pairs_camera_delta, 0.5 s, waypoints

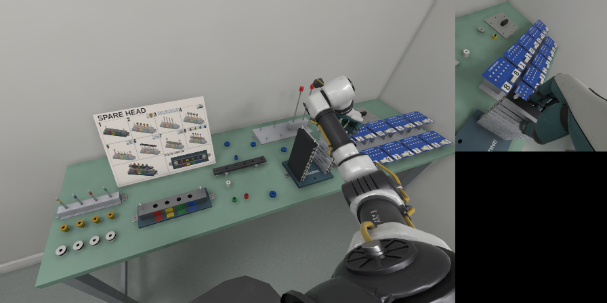R 412 -78 779, 0 69 72, 93 -27 26, 17, tips 15 28 125, 21 61 126, 4 60 125, -12 59 122, -29 58 110. Base. Head -28 45. Camera 713, 0 -70 -71

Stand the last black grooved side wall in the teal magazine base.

position x=+0 y=+5 z=+4 rotation rx=+0.0 ry=+0.1 rz=+0.0 grip=+4 thumb thumb_x=+0 thumb_y=-3 thumb_z=+0 index index_x=+0 index_y=+3 index_z=+0 middle middle_x=+0 middle_y=+3 middle_z=+0 ring ring_x=+0 ring_y=+3 ring_z=+0 little little_x=+0 little_y=+3 little_z=+0 | base forward=+0 left=+0 turn_left=+0.0
